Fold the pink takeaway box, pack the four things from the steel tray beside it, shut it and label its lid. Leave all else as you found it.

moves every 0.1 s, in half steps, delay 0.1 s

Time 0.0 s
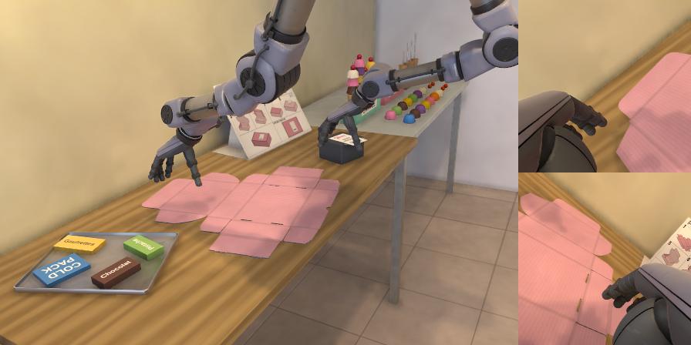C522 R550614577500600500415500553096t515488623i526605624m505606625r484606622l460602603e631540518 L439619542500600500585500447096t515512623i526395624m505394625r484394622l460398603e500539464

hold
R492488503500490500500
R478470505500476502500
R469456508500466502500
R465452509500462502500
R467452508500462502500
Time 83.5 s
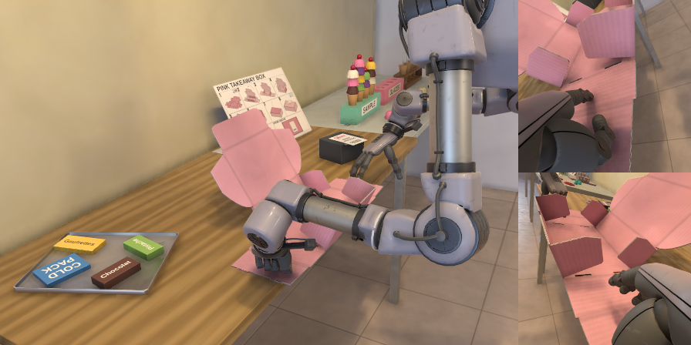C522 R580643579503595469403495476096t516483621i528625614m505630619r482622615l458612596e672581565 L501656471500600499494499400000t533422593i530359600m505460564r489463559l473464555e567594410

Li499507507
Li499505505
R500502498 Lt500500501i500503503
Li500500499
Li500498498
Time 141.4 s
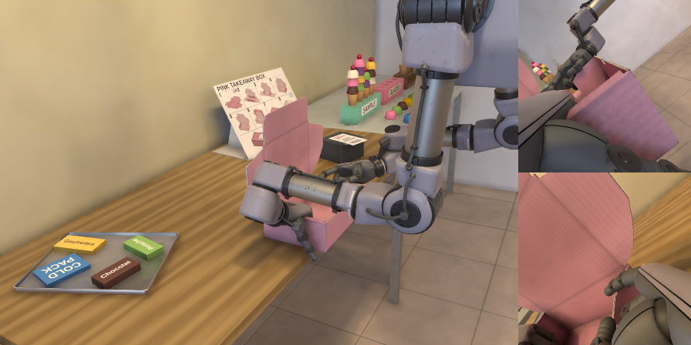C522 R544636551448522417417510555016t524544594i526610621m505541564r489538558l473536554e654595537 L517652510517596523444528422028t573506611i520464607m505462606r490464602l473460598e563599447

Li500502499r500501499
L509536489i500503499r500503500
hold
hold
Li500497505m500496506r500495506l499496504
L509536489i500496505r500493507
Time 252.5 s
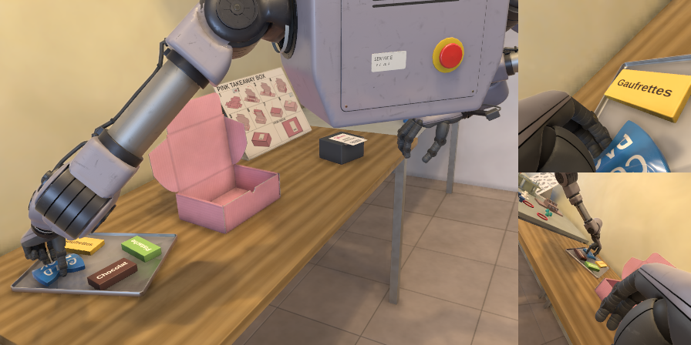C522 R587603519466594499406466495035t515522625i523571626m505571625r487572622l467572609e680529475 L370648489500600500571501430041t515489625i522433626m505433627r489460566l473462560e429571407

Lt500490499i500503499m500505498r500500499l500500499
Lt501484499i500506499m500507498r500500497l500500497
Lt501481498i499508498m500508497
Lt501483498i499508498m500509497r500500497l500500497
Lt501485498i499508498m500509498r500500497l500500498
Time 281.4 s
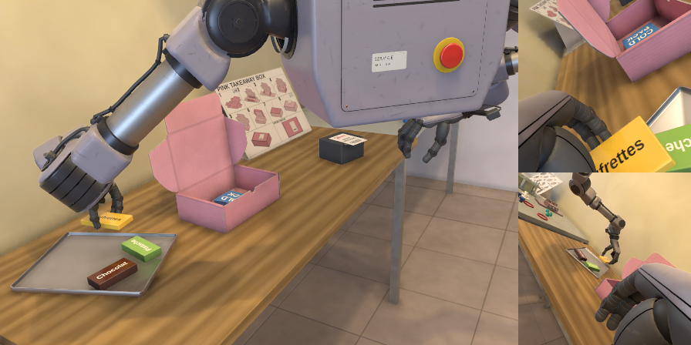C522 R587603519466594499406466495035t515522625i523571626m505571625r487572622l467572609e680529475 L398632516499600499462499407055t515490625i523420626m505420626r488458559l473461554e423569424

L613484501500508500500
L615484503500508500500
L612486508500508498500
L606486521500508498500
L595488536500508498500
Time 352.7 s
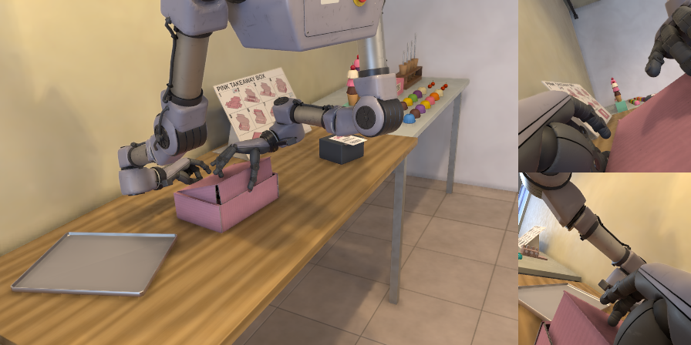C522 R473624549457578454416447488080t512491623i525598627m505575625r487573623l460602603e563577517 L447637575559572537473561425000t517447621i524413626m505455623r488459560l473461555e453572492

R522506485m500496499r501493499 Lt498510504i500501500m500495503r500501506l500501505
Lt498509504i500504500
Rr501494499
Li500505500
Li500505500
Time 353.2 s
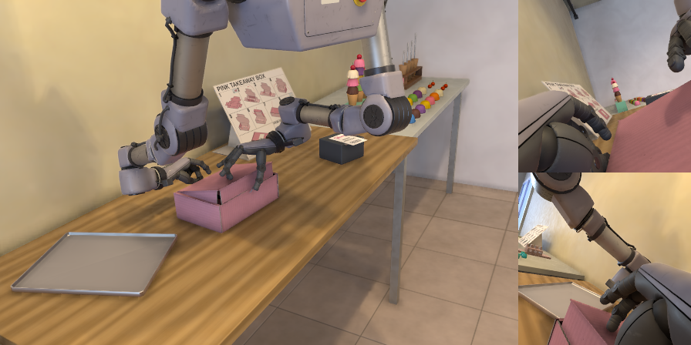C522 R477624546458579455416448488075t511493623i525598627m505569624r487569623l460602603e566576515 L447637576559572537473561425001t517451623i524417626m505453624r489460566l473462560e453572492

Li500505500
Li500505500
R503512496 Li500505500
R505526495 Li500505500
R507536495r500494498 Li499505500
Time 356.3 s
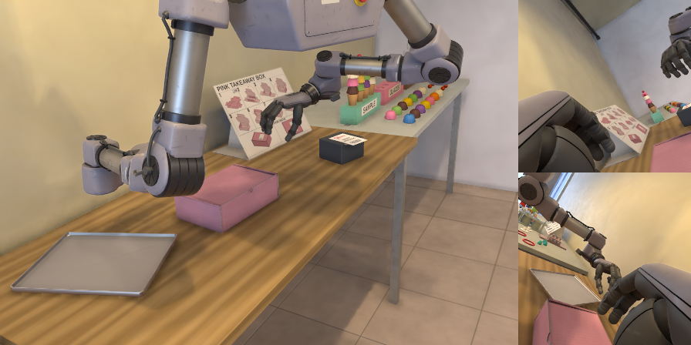C522 R507600575462588473419454464052t515514625i524581626m505580625r486581622l465581609e611556557 L430613545540567563482573434026t515473624i522433626m505433625r489460566l473462560e456577447

R531432552515486494500 L516490456513470508500
R522434544515488492500 L517488458511474509500
R517438536513488490500 L519486457509474509500
R511458523509492491500 L522482451505472507500
R505484509503496496500 L525480444503468506500
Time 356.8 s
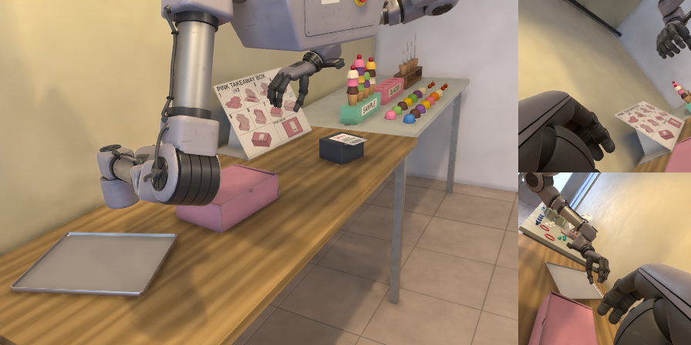C522 R514583587471594481422465449052t515513625i524580626m505580625r486581622l465581609e618516593 L434610535517562576492578438026t515473624i522433626m505433625r489460566l473462560e465571425

L530478436499466506500
L534476435495466505500
L523484459496478502500
L510494485
hold
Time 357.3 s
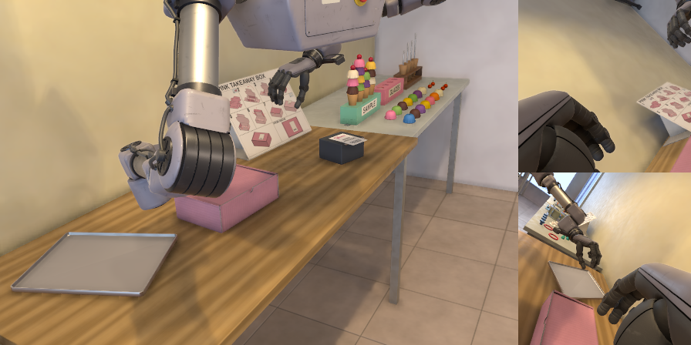C522 R514583587472594481422466448052t515513625i524580626m505580625r486581622l465581609e616510597 L440605521495564576504576436026t515473624i522433626m505433625r489460566l473462560e473558404

hold
hold
R500500500
L498500500
L498500500
hold
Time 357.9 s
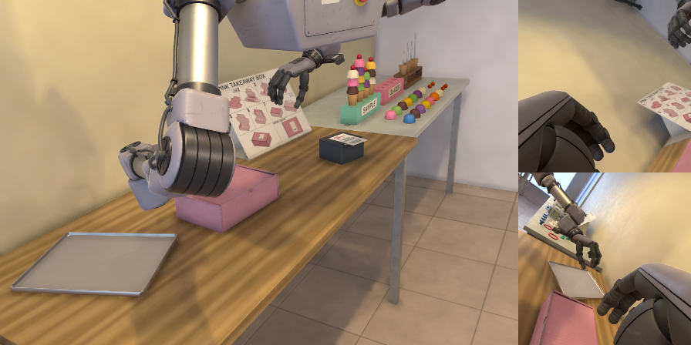C522 R514583587472594481422466448052t515513625i524580626m505580625r486581622l465581609e616510597 L439605521495564577504577436026t515473624i522433626m505433625r489460566l473462560e473558404

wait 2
B499498501
B498493503
B497488505
L502500502 B495482508
B494476510
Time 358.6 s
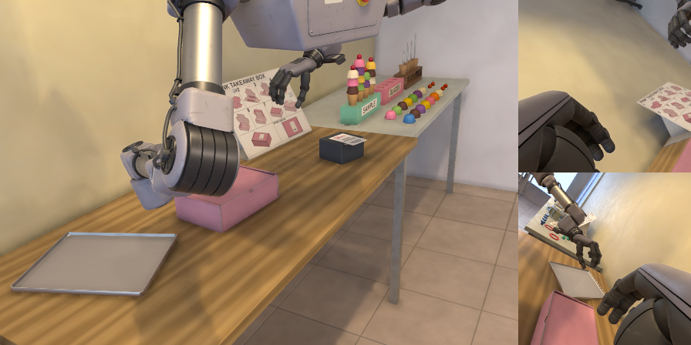C522 R516583588472594481422466447052t515513625i524580626m505580625r486581622l465581609e618510599 L441605522495564577505577436026t515473624i522433626m505433625r489460566l473462560e476558405

B492470512
B491466514
B490461517
B489457519
B488452521
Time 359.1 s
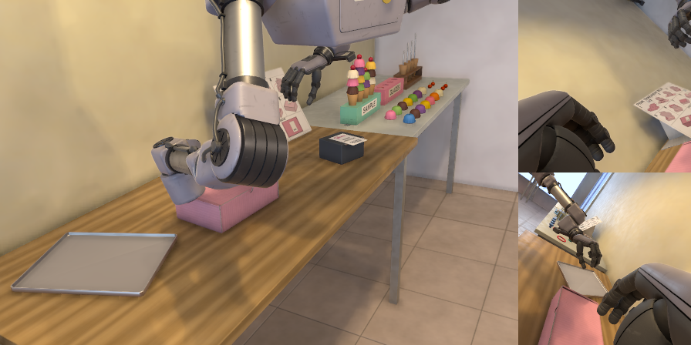C522 R525583596473594479425466444052t515513625i524580626m505580625r486581622l465581609e627510611 L454605526491564576508577436026t515473624i522433626m505433625r489460566l473462560e494558411

L502500502 B487448522
B486443524
B485439526
B485436527
B484433529
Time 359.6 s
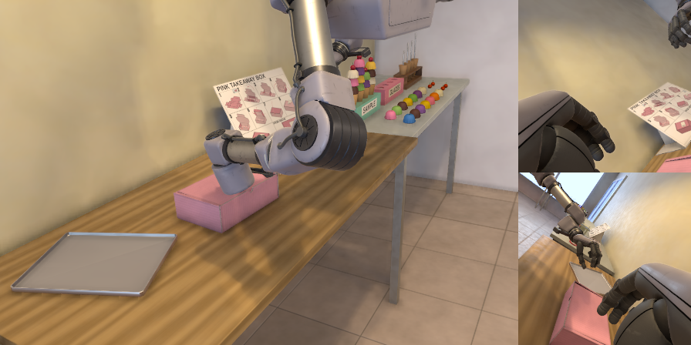C522 R541583610475594477430466438052t515513625i524580626m505580625r486581622l465581609e641510634 L476605535485564575513577437026t515473624i522433626m505433625r489460566l473462560e525557423

B483430530
B483430530
B483427531
B483427532
B482425532
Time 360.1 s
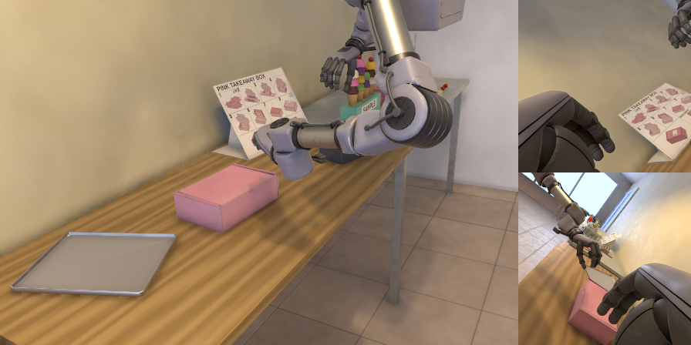C522 R560583631477594475437466430052t515513625i524580626m505580625r486581622l465581609e657510665 L503605549477564573519577439026t515473624i522433626m505433625r489460566l473462560e564557444

B481423533
B481423533
B482423533
B482423533
B482424532
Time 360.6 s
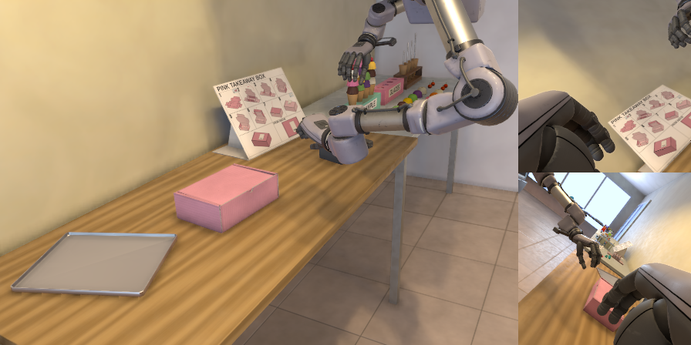C522 R578583656480594472445466424052t515513625i524580626m505580625r486581622l465581609e670510701 L531605568469564570526577442026t515473624i522433626m505433625r489460566l473462560e604557470

B482426532
B483430530
B483431530
B484434528
B484435528
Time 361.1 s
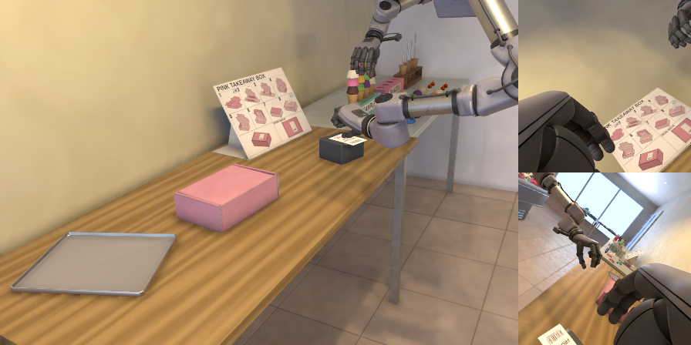C522 R592583682484594470454466418052t515513625i524580626m505580625r486581622l465581609e679510737 L555605589461564566533577445026t515473624i522433626m505433625r489460566l473462560e639557500

B486440526
B486444524
B487447523
B488451521
B489456519
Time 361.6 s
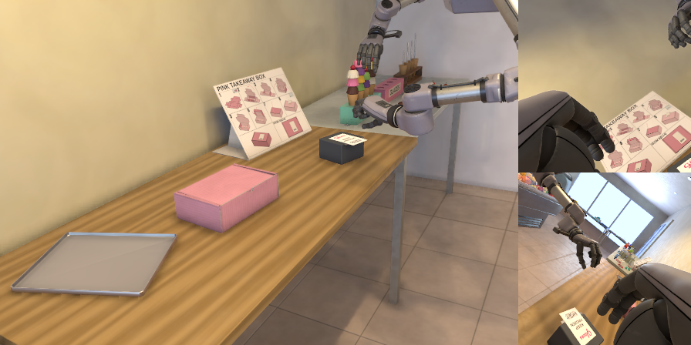C522 R602583704486594469462466414052t515513625i524580626m505580625r486581622l465581609e683510767 L573605608455564562538577448026t515473624i522433626m505433625r489460566l473462560e665557527

B490461517
B491466515
B492470512
B494475510
B495482508
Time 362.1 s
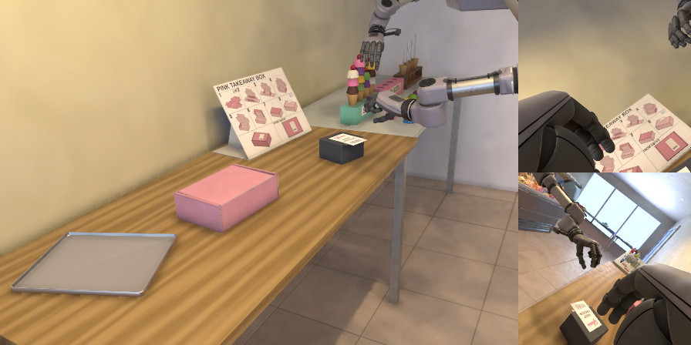C522 R607583718488594468467466412052t515513625i524580626m505580625r486581622l465581609e684510786 L584605621451564559541577451026t515473624i522433626m505433625r489460566l473462560e680557546

B497487506
B498492503
hold
hold
hold
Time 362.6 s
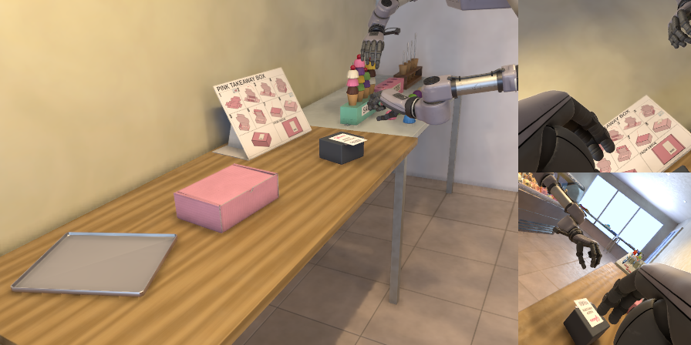C522 R608583723489594468469466411052t515513625i524580626m505580625r486581622l465581609e684510792 L587605626450564559542577451026t515473624i522433626m505433625r489460566l473462560e684557552

hold
hold
hold
L497528506500502500500
L494558515
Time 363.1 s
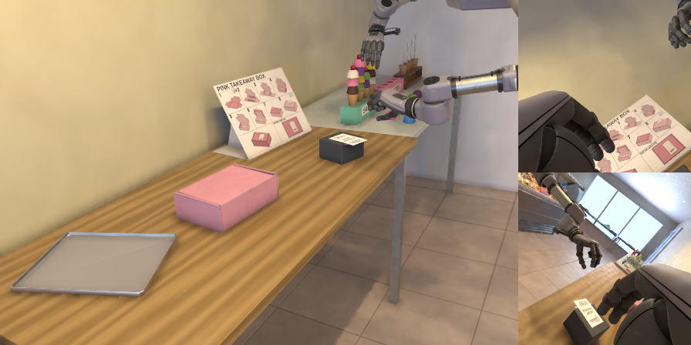C522 R608583723489594468469466411052t515513625i524580626m505580625r486581622l465581609e684510792 L587605625450564559542577451026t515473624i522433626m505433625r489460566l473462560e684557552

L491570521500504500500
L492566517
L495542509
hold
L500502498
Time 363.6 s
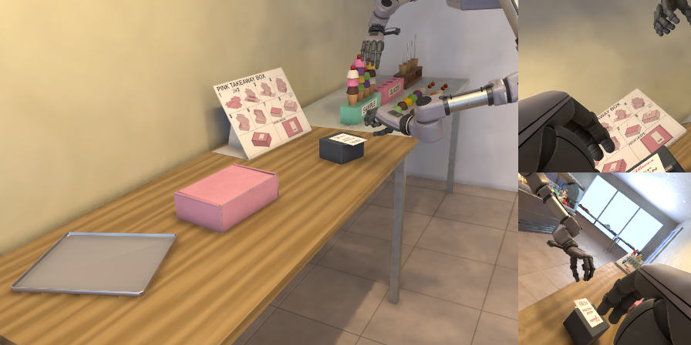C522 R608583723489594468469466411052t515513625i524580626m505580625r486581622l465581609e684510792 L585619629451564560540577450026t515473624i522433626m505433625r489460566l473462560e682566564

hold
L498504500
L493524509
L486544518
L483552522
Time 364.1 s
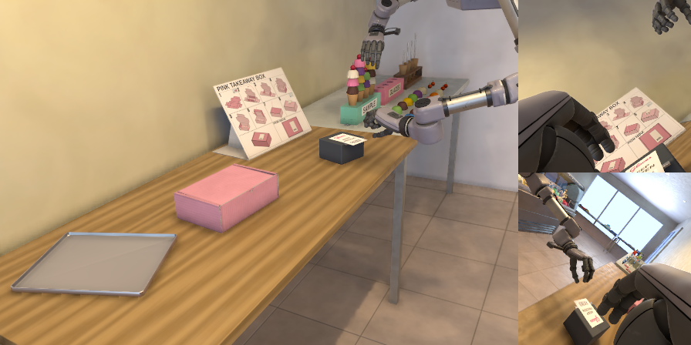C522 R608583723489594468469466411052t515513625i524580626m505580625r486581622l465581609e684510792 L585621630452564559540577450026t515473624i522433626m505433625r489460566l473462560e681567566

L483548522
L482536520
L481524523
L479516527
L479510527
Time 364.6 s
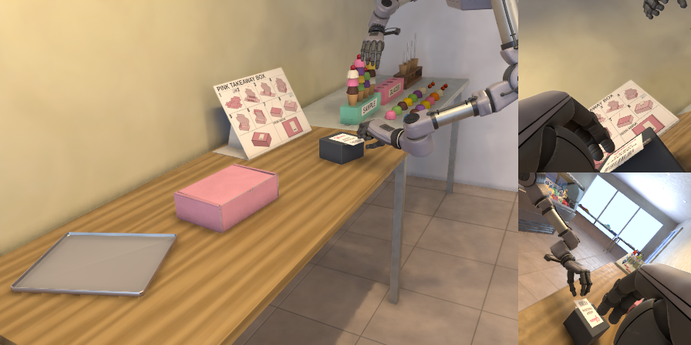C522 R608583723489594468469466411052t515513625i524580626m505580625r486581622l465581609e684510792 L580632636451564560540577450026t515473624i522433626m505433625r489460566l473462560e673574577

L479508525
L481506523
L488502516
hold
hold
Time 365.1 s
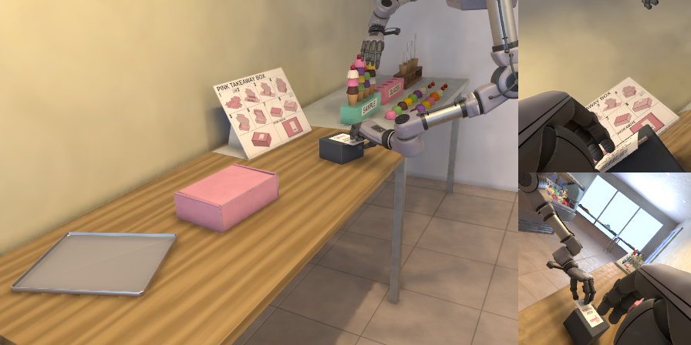C522 R608583723489594468469466411052t515513625i524580626m505580625r486581622l465581609e684510792 L575634642452564560540577450026t515473624i522433626m505433625r489460566l473462560e670576582

L500500498
hold
hold
Lt500496500i500505500m500503500
Lt500494500i499506500m500505500
Li499507500
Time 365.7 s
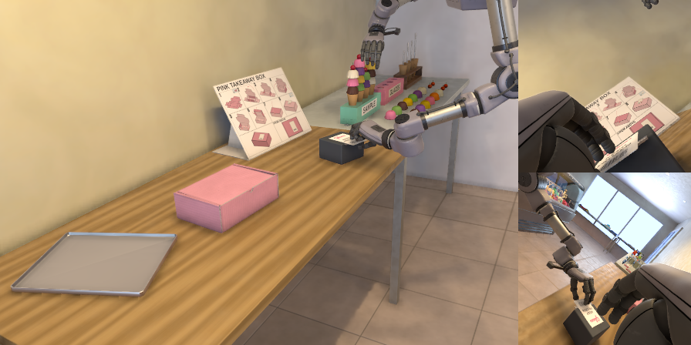C522 R608583723489594468469466411052t515513625i524580626m505580625r486581622l465581609e684510792 L575634641452564559540577450022t515472624i522435626m505434625r489460566l473462560e670576582

Lt500495500i499507499m500505500
Lt500496500i499507499m500505500
Lt500496500i499506500m500505500
Lt500495500i500499500m500505500
Lt500495500i500499500m500505500
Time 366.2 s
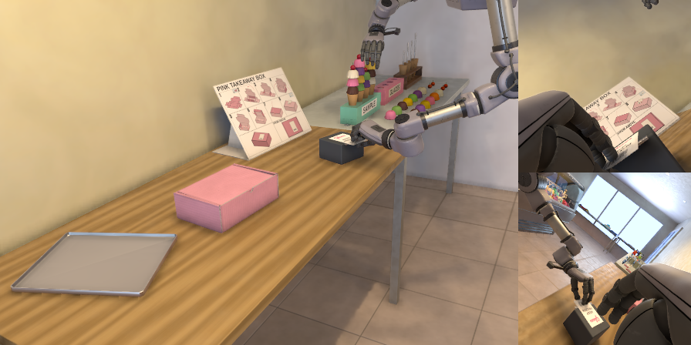C522 R608583723489594468469466411052t515513625i524580626m505580625r486581622l465581609e684510792 L575634641452564560540577450008t515465625i521443626m505442625r489460566l473462560e671576582

Lt500494500m500501500
Lt500495498i500504499m500503498
Lt501492496i499507498m500505497r500500498l500500498
Lt501493497r500500497
Ll500500497
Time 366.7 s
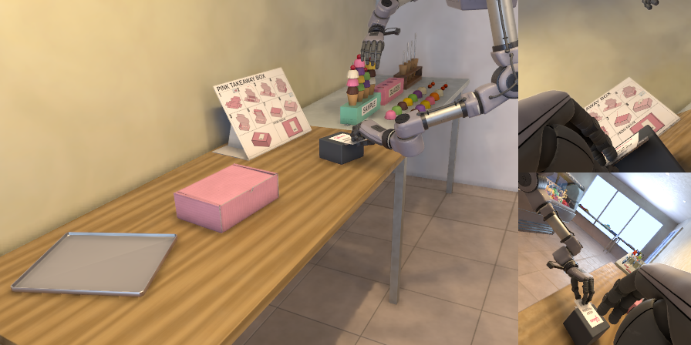C522 R608583723489594468469466411052t515513625i524580626m505580625r486581622l465581609e684510792 L575633641451564560540577450004t515462624i521444625m505442625r489460565l473462559e671576582

Lt500496499r500500497
Lt500495499r500499498l500500498
Lt501494498i500506498m500505498r500499498l500499498
Lt501493498m500506498r500499498
L500498500t501492498i499507498r500499497l500499498
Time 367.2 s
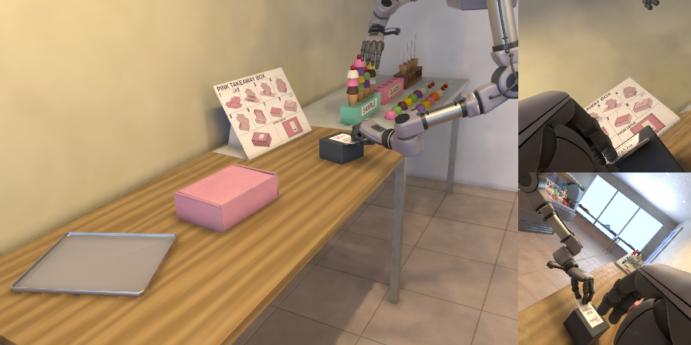C522 R608583723489594468469466411052t515513625i524580626m505580625r486581622l465581609e684510792 L575633641451564560540577450002t515461623i521444625m505442625r489459561l473462555e671576582

L502488498t501492497m500507497l500499498
L503478496t501491497i499508497r500499498l500499498
L507470493i499509497m500506497r500499498l500499498
L509464489r500499498l500499498
L507458491
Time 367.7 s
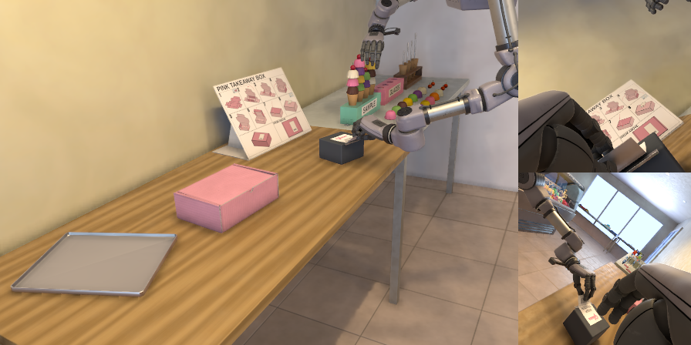C522 R608583723489594468469466411052t515513625i524580626m505580625r486581622l465581609e684510792 L576628640452564559540577450000t515457623i521446625m505446624r488457557l472460552e673575581

L505454493r500500499
L507452493
L507448491
L505442493
L502436498
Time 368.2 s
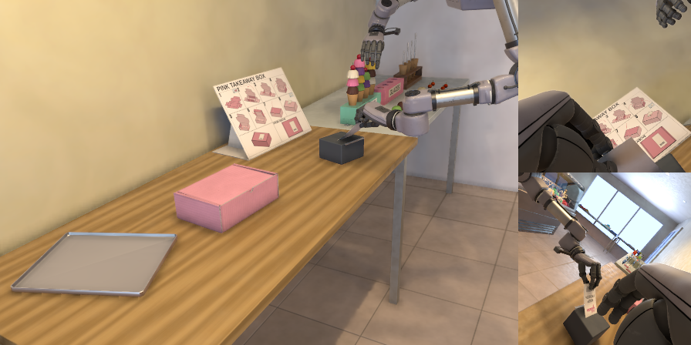C522 R608583723489594468469466411052t515513625i524580626m505580625r486581622l465581609e684510792 L578616638452564559541576450000t515457623i521447625m505446624r488457556l472460551e680572577

L502432500
L500446500
L500472500
Lt500493498i499508497
hold
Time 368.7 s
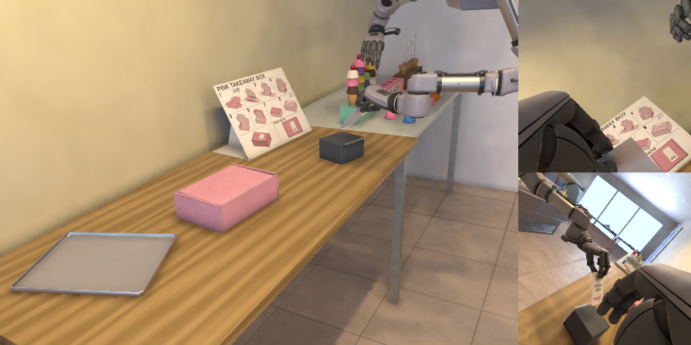C522 R608583723489594468469466411052t515513625i524580626m505580625r486581622l465581609e684510792 L578604638452564559541577450000t515457623i521447625m505446624r488457556l472460551e684569575

hold
hold
B501501500
B505504500
Lt501492497i499509496 B514510500
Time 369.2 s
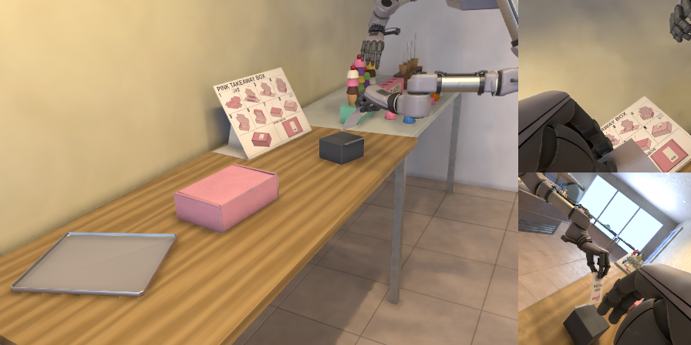C522 R608583723489594468469466411052t515513625i524580626m505580625r486581622l465581609e684510792 L578604638452564559540577450000t515458623i521447625m505446624r488457556l472460551e684569575

B525517500
B535524500
B543530500
B550535500
B555537500
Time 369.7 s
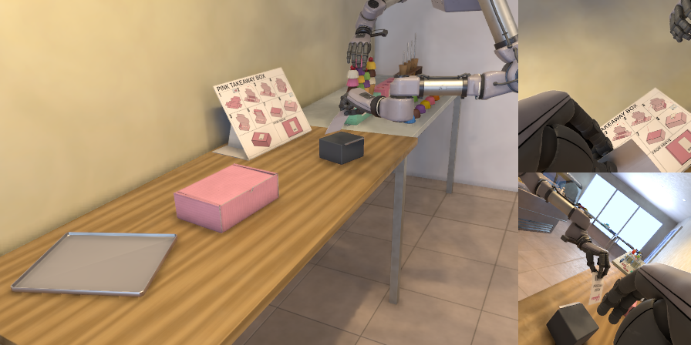C522 R591583715489594468468466411052t515513625i524580626m505580625r486581622l465581609e669510785 L561604630452564559541577450000t515458623i521447625m505446624r488457556l472460551e669569568

B557539500
B557539500
B555538500
B550534500
B544530500
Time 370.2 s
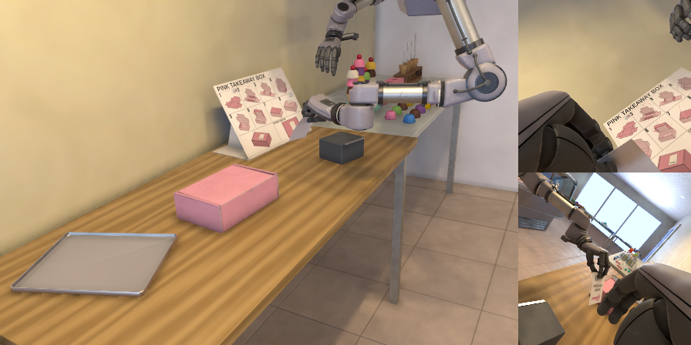C522 R559583700489594468469466411052t515513625i524580626m505580625r486581622l465581609e638510770 L529604615452564559540577450000t515458623i521447625m505446624r488457556l472460551e638569554

B536525500
B526518500
B515510500
hold
hold
